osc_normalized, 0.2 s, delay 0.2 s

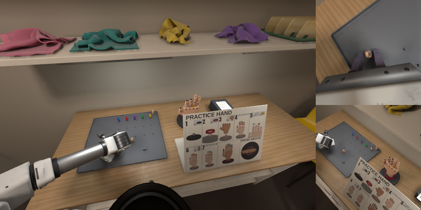R 573 216 26, 24 54 -80, 92 -40 1, 30. Base. Camera 253 -13 629, 73 -12 -67, -16 -99 0

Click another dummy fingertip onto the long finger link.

[0.000, 0.000, 0.000, 0.000, 0.000, 0.000, 1.00, 0.000, 0.000, 0.000]
